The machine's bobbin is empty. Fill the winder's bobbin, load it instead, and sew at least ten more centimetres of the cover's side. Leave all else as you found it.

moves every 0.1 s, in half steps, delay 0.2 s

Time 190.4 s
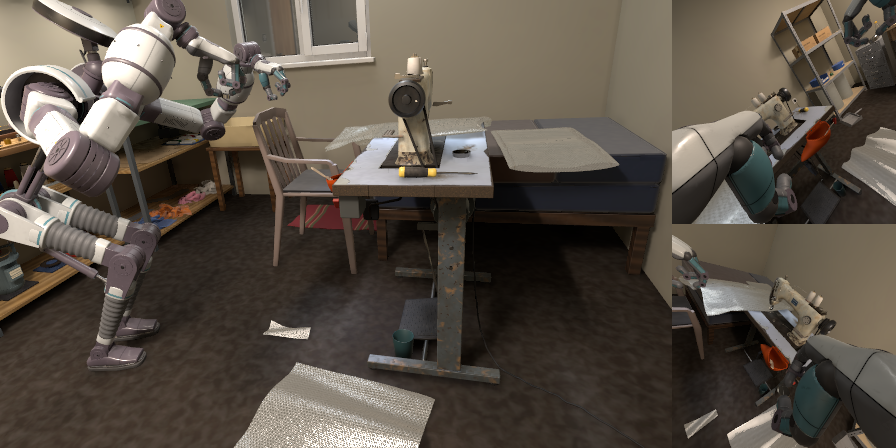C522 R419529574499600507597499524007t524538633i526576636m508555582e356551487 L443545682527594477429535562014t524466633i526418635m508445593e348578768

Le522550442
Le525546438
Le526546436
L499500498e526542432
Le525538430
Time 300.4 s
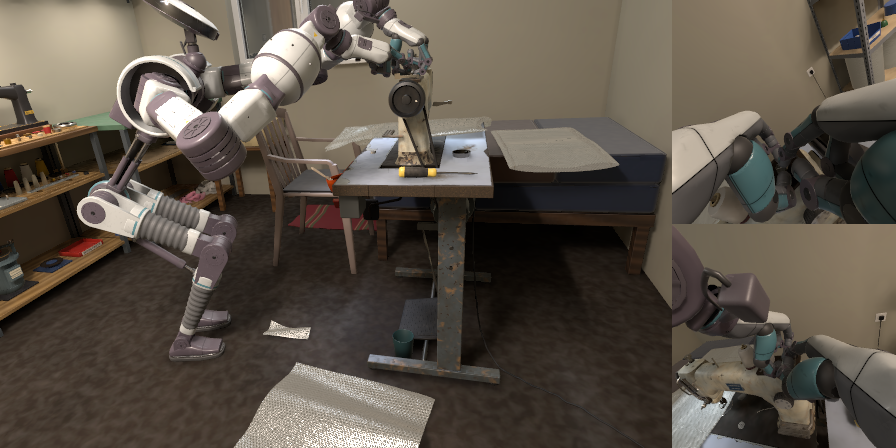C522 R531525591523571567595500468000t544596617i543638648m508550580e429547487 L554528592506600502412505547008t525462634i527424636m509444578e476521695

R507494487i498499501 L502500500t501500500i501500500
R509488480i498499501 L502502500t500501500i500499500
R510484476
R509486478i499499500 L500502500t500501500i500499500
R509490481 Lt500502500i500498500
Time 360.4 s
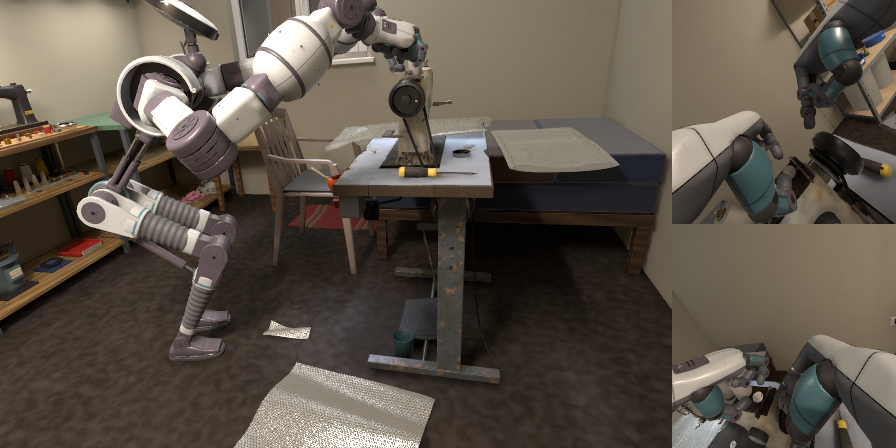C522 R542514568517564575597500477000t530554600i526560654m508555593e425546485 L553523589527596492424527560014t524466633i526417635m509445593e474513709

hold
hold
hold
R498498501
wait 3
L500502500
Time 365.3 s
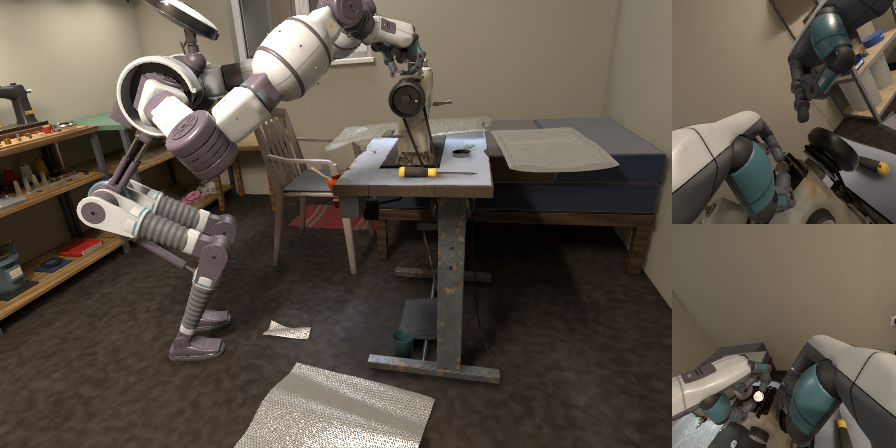C522 R542514568517564575597500477000t530554600i526560654m508555593e425546485 L552527588527596491424527559008t524462633i526424635m509445579e474516710

L495482497
L493482496
L492484498
L496490501
L498496501e500488500
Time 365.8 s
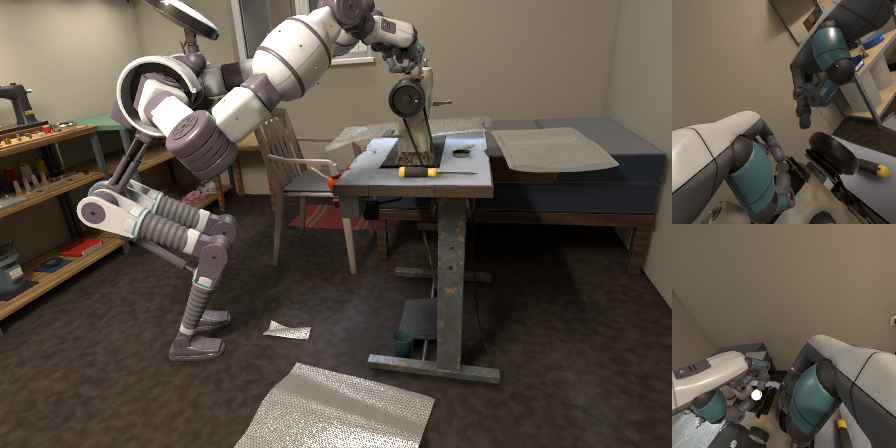C522 R542514568517564575597500477000t530554600i526560654m508555593e425546485 L551523588527596491424527559008t524462633i526424635m509445579e474514710

hold
hold
hold
L483492510502500499500
L466486523505498497500
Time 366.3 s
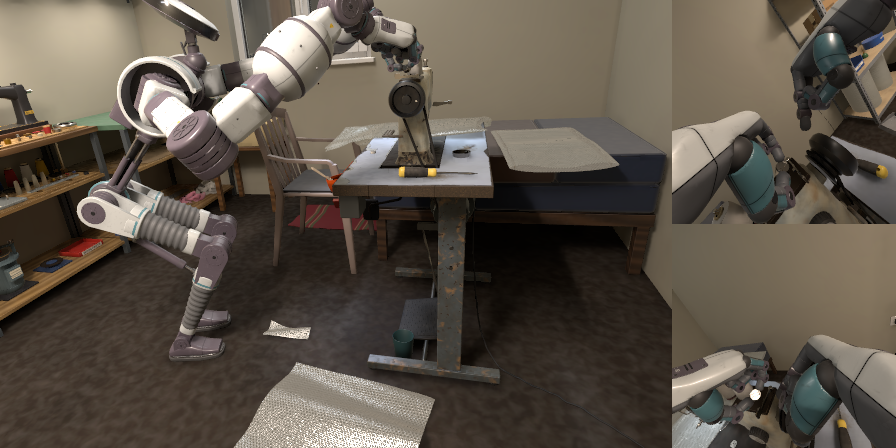C522 R542514568517564575597500477000t530554600i526560654m508555593e425546485 L550522588527596492424527559008t524462633i526424635m509445579e474513710

L446482538510498494500
R498498501498500500500 L433486550512496493500
L429498557514494491500e481474561
L432512562516492492500
L440528564519490490500
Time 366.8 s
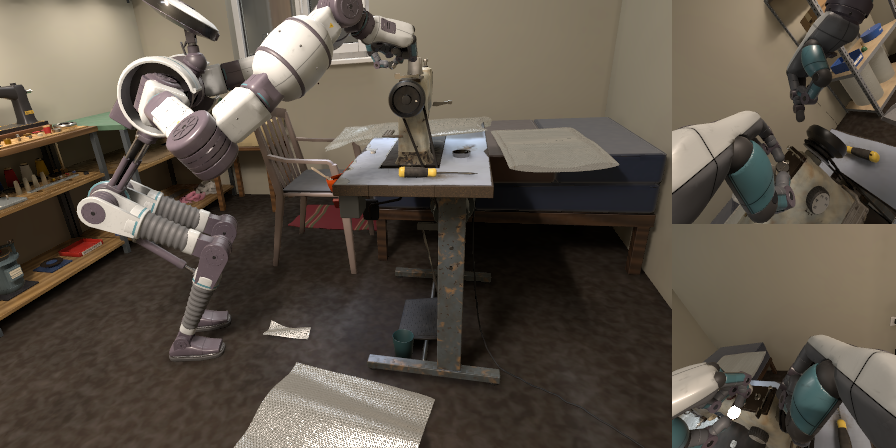C522 R542514568517565574597500477000t530554600i526560654m508555593e425546485 L538520598533594500424527559007t524462633i526424635m509445579e471509721

L446544563521488491500
L457556560523488491500
L465562560524486493500e490492526
L474570558524486493500
L479572553524484493500
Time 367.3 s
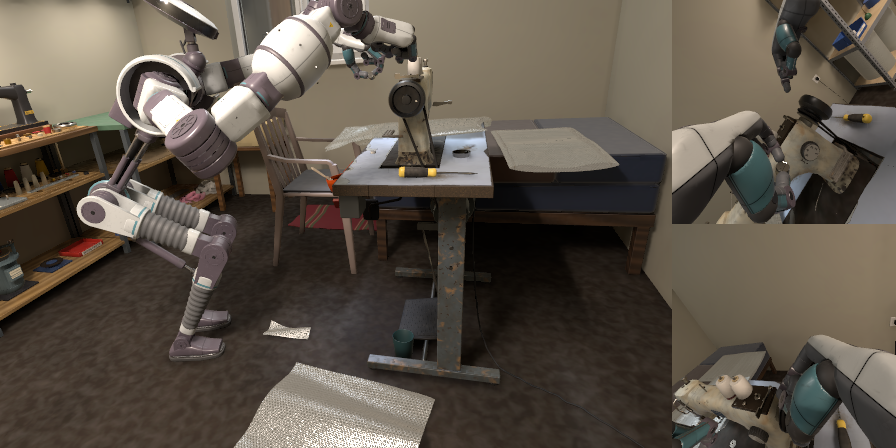C522 R542514568517565574597500477000t530554600i526560654m508555593e424545485 L525531615541589519421524556007t524462633i526424635m509445579e467508733

L488580551526484494500
L497580549526484494500e502508499
L506584545526484496500t502494498i501504499m500499500e505506489
L511584542527484498500
L517584539527484498500
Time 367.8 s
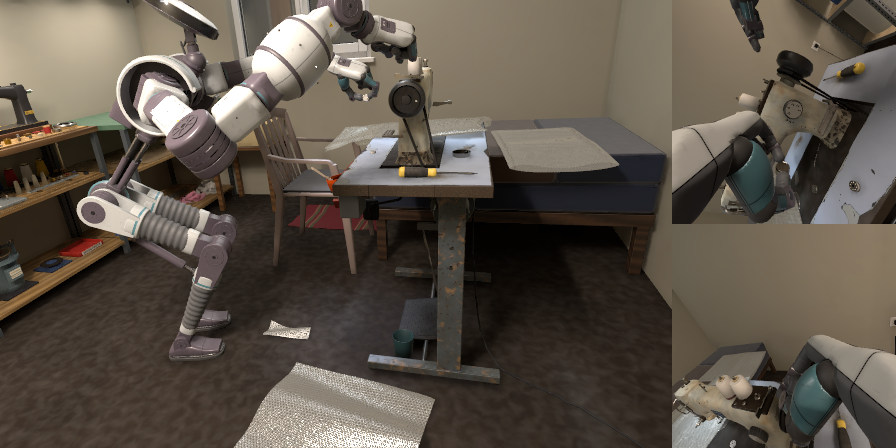C522 R542514568517565574597500477000t530554600i526560654m508555593e424545485 L523550629542580542415519550008t524462633i526424635m509445579e467510734

L522586538529484499500e513520470
L529584534529484501500e515518464
L533584533529484501500e516522461
L536582531529484501500e516528459
L534582531527484500500e515528456
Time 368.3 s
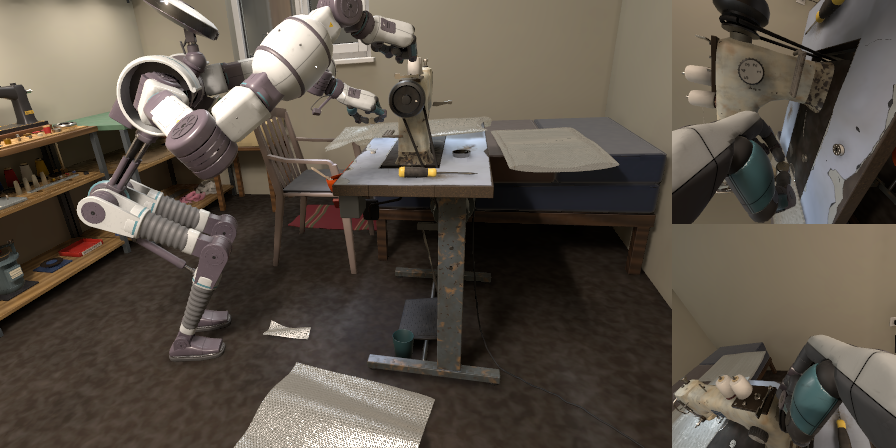C522 R542514568517565574597500477000t530554600i526560654m508555593e425545485 L529570639535567565409508541008t525462633i527423635m509444579e470515727

L528568527523486499500
L520552521517490498500
L509530513
L503510503502498499500
hold
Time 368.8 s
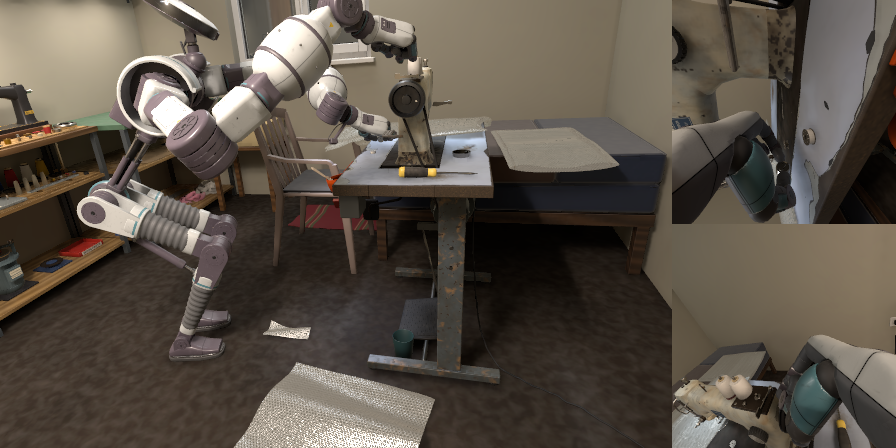C522 R542514568517565574597500477000t530554600i526560654m508555593e425545485 L535585646528554579405502532008t525462633i527423635m509444579e473521719

hold
hold
L500504500
L500508500
L500512500
L500512500
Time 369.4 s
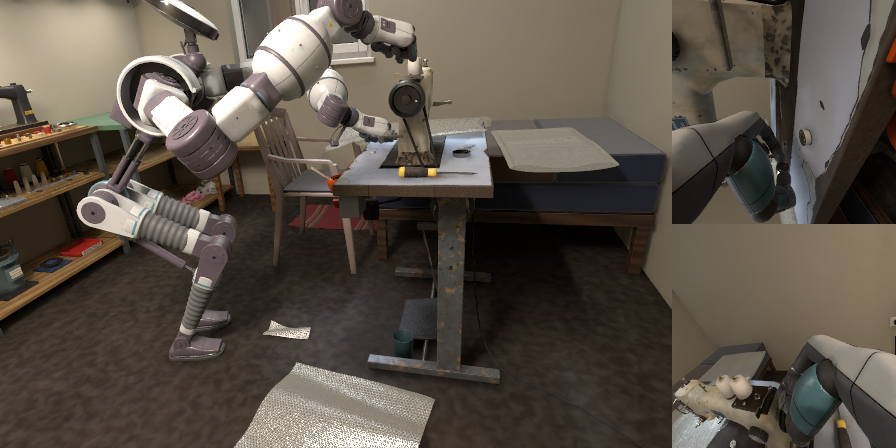C522 R542514568517565574597500477000t530554600i526560654m508555593e425545485 L535586646528554579405503531008t525462633i527423635m509444579e473522718

L500512500500500502500
L500512500
L500512500
L500512500
L500500500
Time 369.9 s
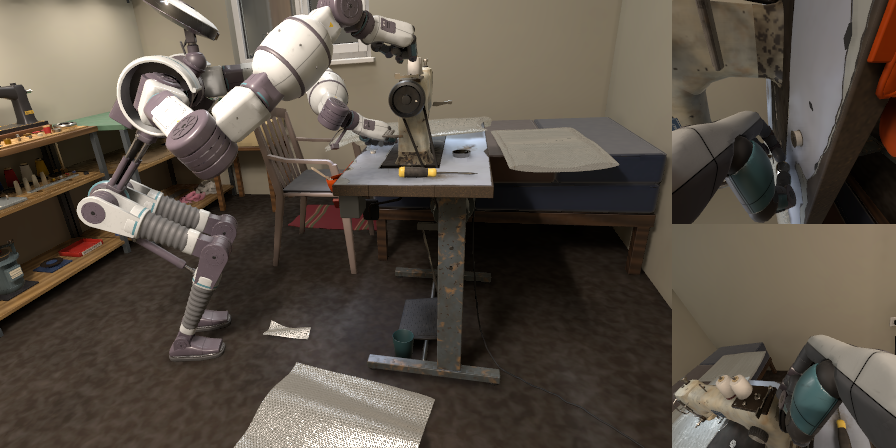C522 R542514568517565574597500477000t530554600i526560654m508555593e425545485 L535589646527555579405502531008t525462633i527423635m509444579e473524718

hold
hold
hold
hold
hold
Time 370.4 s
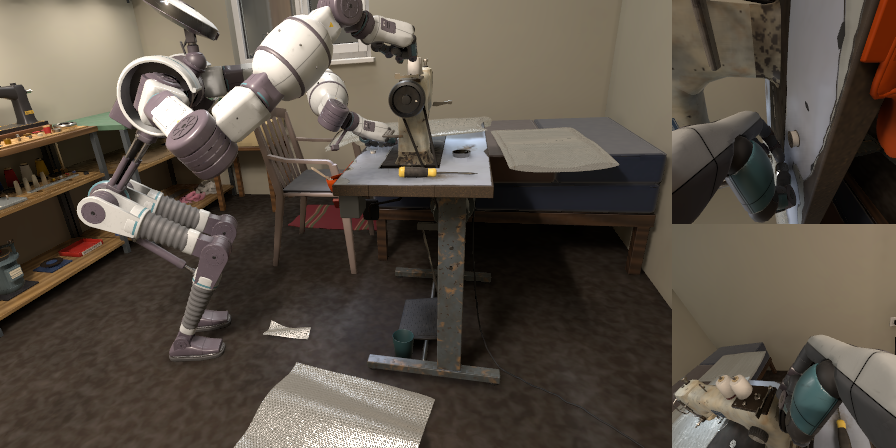C522 R542514568517565574597500477000t530554600i526560654m508555593e425545485 L535589646527555579405502531008t525462633i527423635m509444579e473524718

hold
L500502500
L500508500500500498500
L500510500
L500500500500500500500
L500496500500500502500
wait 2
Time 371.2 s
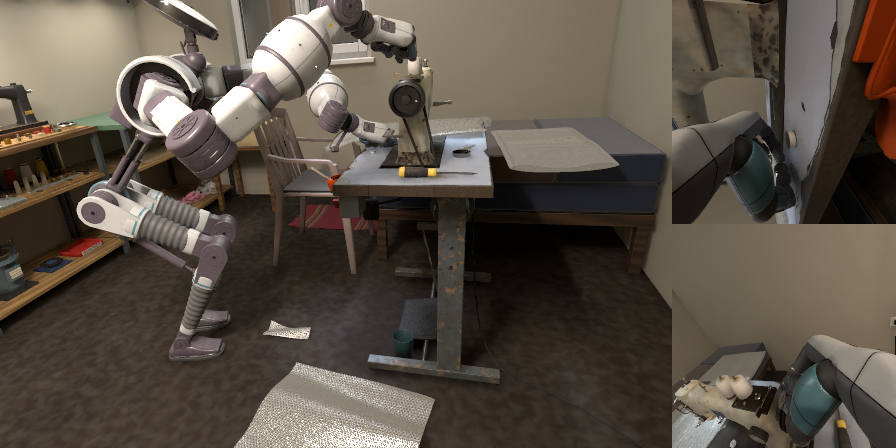C522 R542514568517565574597500477000t530554600i526560654m508555593e425545485 L535589646527554579405502531008t525462633i527423636m509444579e473525718

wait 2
L500502500
L500506500
L500508500500500498500
L500506500
L500500500500500500500
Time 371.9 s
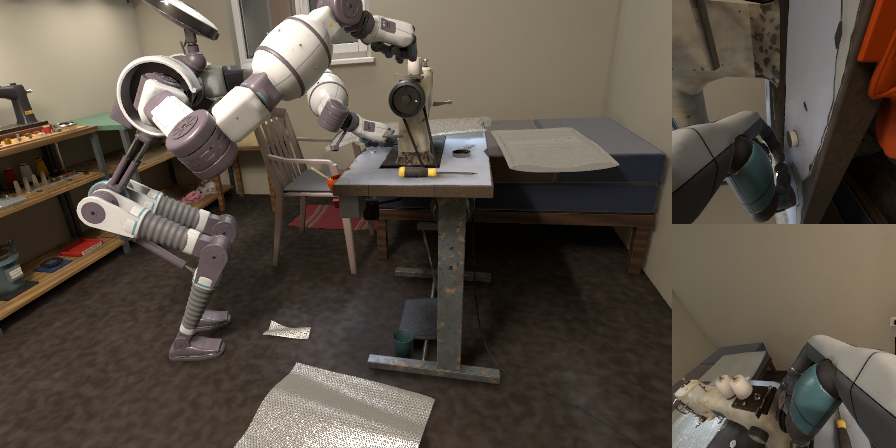C522 R542514568517565574597500477000t530554600i526560654m508555593e425545485 L535590646527555579405502531008t525462633i527423636m509444579e473525718

L500500500500500502500
hold
hold
hold
hold
